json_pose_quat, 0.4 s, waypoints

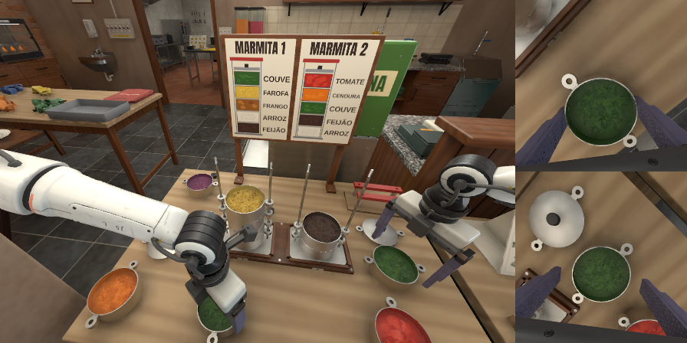R 423 -361 77, 0 0 -100, -91 -42 0, 128. L 328 81 38, 0 0 -100, -68 -73 0, 103. Base. Head 0 37. Camera 157 0 547, 80 0 -61, 0 -100 0
{"right": {"position": [0.423, -0.361, 0.077], "rotation": [0.000, -0.843, 0.538, 0.000], "gripper": 0.128}, "left": {"position": [0.328, 0.081, 0.038], "rotation": [0.001, 0.931, -0.365, 0.000], "gripper": 0.103}, "base": [0.000, 0.000, 0.000], "head": [-0.002, 0.651]}

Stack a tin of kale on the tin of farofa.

{"right": {"position": [0.423, -0.360, 0.078]}, "left": {"position": [0.344, 0.077, 0.115], "rotation": [-0.003, 0.965, -0.261, 0.000], "gripper": 0.093}, "base": [-0.001, 0.000, 0.000]}
